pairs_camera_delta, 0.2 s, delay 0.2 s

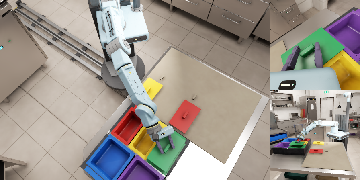R 123 268 904, 38 92 -3, -92 37 -13, 44. Camera 1081, -6 -45 -89

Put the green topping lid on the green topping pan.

position x=+2 y=+20 z=+24 rotation rx=+0.0 ry=+0.2 rz=+0.4 grip=-10
